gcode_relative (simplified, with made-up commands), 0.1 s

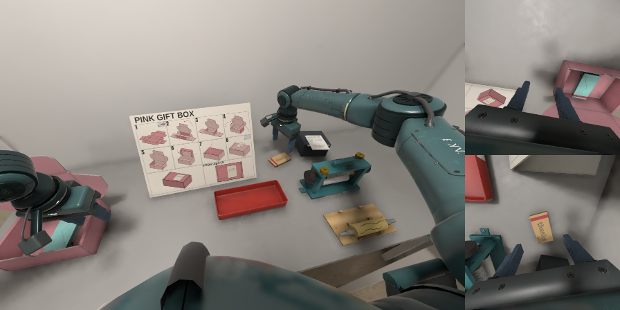R 607 -329 108, 4 -12 -99, 95 30 1, 80. L 375 284 153, 17 -1 -98, 4 100 -1, 50. Base. Head -11 43. Camera 110 -16 554, 72 -14 -68, -20 -98 0

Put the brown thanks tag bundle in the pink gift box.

T1 G91 G1 X1.6 Y-2.0 Z-18.2
